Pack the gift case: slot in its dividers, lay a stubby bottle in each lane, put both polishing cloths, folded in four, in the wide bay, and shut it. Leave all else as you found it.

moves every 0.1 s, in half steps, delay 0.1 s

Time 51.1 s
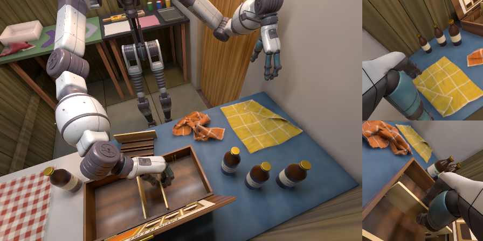C552 R471656303515596475594494535001t522546653i530567655m506568654e382589397 L586616420500600501477499597119t521513652i530370654m506370654e563624537

R502528501
R499524502
R500518500
hold
R502504501
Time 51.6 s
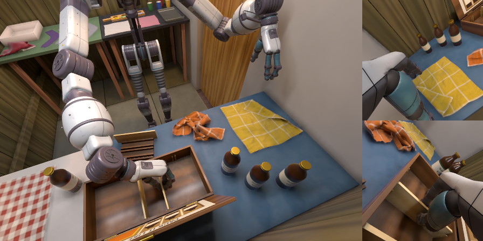C552 R471663303515596475594494535001t522546653i530567655m506568654e386590398 L586616420500600501477499597119t521513652i530370654m506370654e563624537

hold
hold
R500502500t502511497i499492497m500497499
Rt501504499i500497499m500499500
R500500500t500499500i500501500m500501500
hold
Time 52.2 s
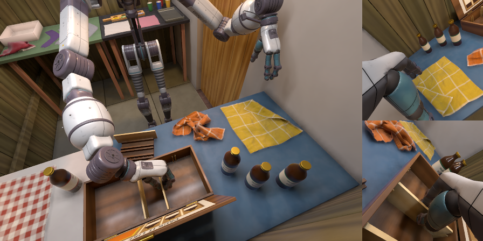C552 R471663303515596475594494535002t521545653i530567655m505568654e386590398 L586616420500600501477499597119t521513652i530370654m506370654e563624537

R500498500t500499500i500501500m500501500
Ri500501500m500501500
R500496500t500497500i500503500m500503500
R500490500t500493500i500508500m500507500
R500474500t500490500i500512500m500510500e485488494
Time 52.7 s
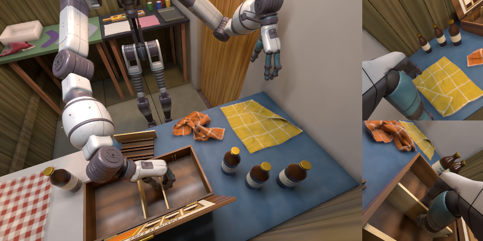C552 R471662303515596475594494535008t521542653i530570655m505571654e385591398 L586616420500600501477499597119t521513652i530370654m506370654e563624537

R499456502t500489500i500513500m500512500e473484492
R497432505500504500500m500509500e449486490
R492422514500512500500t500496500e429492492
R484436525500522500500t500499500e406504500
R478458538502532501500e395510508
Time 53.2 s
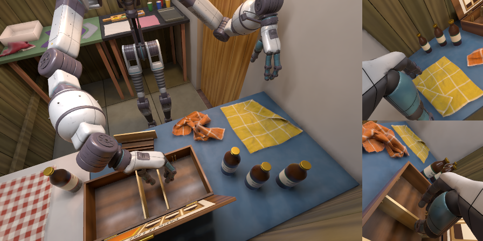C552 R470647305513596473596495528033t521531653i530584655m505584654e374588396 L586616420499600501477499597119t521513652i530370654m506370654e563624537

R474488547502538501500e398516514
R475492545501538498500e408510517
R477492545501536498500e422506516
R478502547502536501500
R477502545502538501500
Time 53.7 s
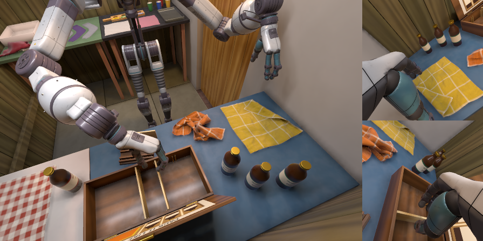C552 R462643316502596471600496494033t521531653i530584655m505584654e349590399 L586616420499600501477499597119t521513652i530370654m506370654e563624537

R477496542500538500500
R476500544502538501500
R476502544502538501500
R478498540501538503500
R477500542501538503500
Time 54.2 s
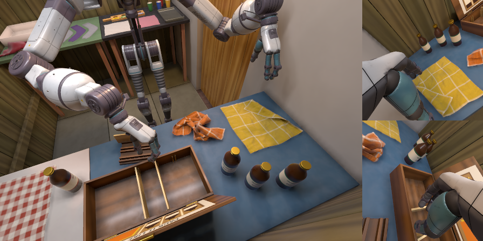C552 R455642328491596472591497460033t521531653i530584655m505584654e336593404 L586616420500600501477499597119t521513652i530370654m506370654e563624537

R477500542501540503500
R477500542501540503500
R477500542501538503500
R477500542501538503500
R477500542501538503500e503512506
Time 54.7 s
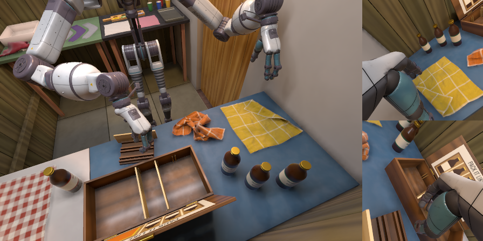C552 R448642339480595478571498430033t521531653i530584655m505585654e333599408 L586616420500600501477499597119t521513652i530370654m506370654e563624537

R477500542503538504500
R475500541502538505500
R477502542502538505500
R478502540501538503500
R476506539501538503500
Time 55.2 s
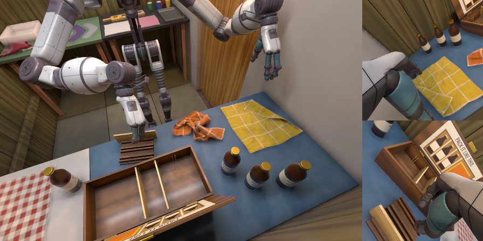C552 R441641351473595486542499409033t521531653i530584655m505585654e334603411 L586616420500600501477499597119t521513652i530370654m506370654e563624537

R476514539502538505500
R478522538502534505500
R487532527503524504500e514518508
R491536516503514504500e508512507
R496526507
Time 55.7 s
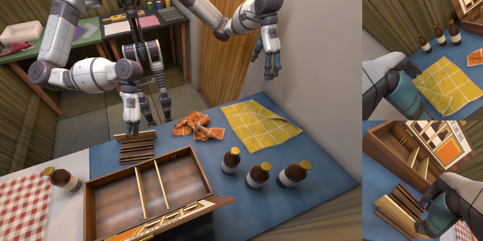C552 R436646360469595495514499401033t521531653i530584655m505585654e337609414 L586616420500600501477499597119t521513652i530370654m506370654e563624537

R499512502
hold
R500500500500500500500
R502502501t500502500i500496499m500498500
R500516500t500506500i500493499m500495500
R500530500
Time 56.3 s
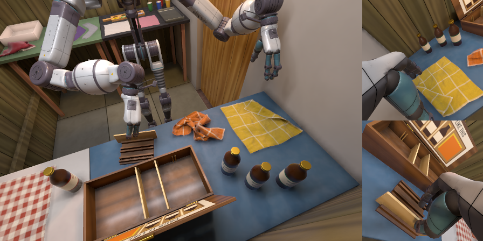C552 R435649361468595496513500401032t521531653i530583655m505584654e337611414 L586616420500600501477499597119t521513652i530370654m506370654e563624537

R499542502t500505500i500496500m500495500
R499546502t500504500i500496500m500495500
R499544502t500504500m500495500
R500534500t500504500i500496500m500495500
R500518500t500504500i500496500m500495500e497500501
